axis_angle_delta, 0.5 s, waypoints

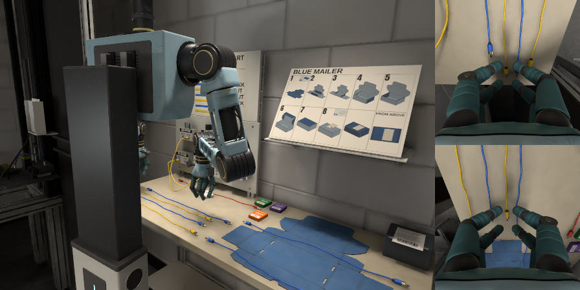R 285 -54 102, 0 0 -100, 99 -14 0, 15, tips 19 -15 131, 19 16 131, -19 16 131, -19 -15 131. L 327 364 102, 0 0 -100, -99 14 0, 15, tips 18 16 131, 19 -16 131, -19 -16 131, -19 16 131. Base. Camera -543 -637 520, 83 52 -21, 54 -84 2

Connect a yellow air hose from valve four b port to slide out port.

right position: -0.4 0.3 -9.0; rotation: 0.01 -0.17 0.99 0.9; gripper: 1.5; thumb: 0.0 0.1 0.0; index: 0.0 0.0 0.0; middle: 0.0 0.0 0.0; ring: 0.0 0.0 0.0
left position: 0.2 0.3 -8.8; rotation: -0.29 -0.42 0.86 0.9; gripper: 1.5; thumb: 0.0 0.0 0.0; index: 0.0 0.0 0.0; middle: 0.0 -0.1 0.0; ring: 0.0 0.0 0.0
